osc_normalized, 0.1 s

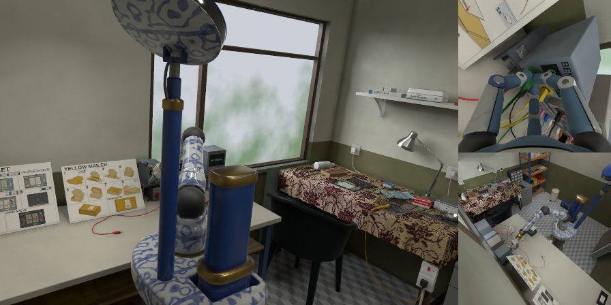R 769 -212 152, 76 -1 -65, 32 -87 38, 4, tips 0 -14 146, 4 3 141, -11 5 145. Base. Camera -874 603 818, 75 -61 -26, -61 -79 9

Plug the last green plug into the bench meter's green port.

[0.002, 0.002, 0.000, -0.002, -0.007, 0.004, 0.95, 0.000, 0.000, 0.000, 0.000, 0.000, 0.000, 0.000, 0.000, 0.000, 0.000, 0.000, 0.000]
